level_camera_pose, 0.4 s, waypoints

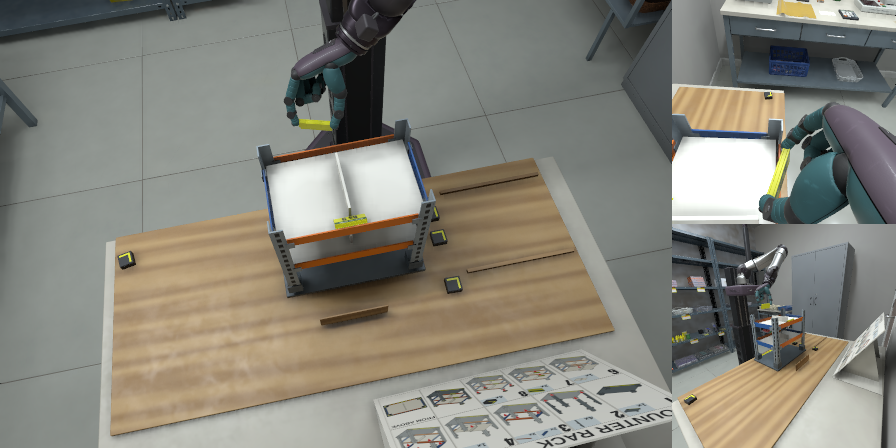R -72 650 551, -8 87 -49, -99 -1 13, 34, tips 15 13 124, 15 80 125, 6 45 64, -10 43 57, -22 42 52. Base. Camera 992, -5 88 47, 100 5 0
R482663388492587451401499513034t500500500i500500500m500500500r500500500l500500500 B500500500

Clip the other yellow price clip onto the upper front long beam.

R489672393507584447401498484019t500508499i500492499
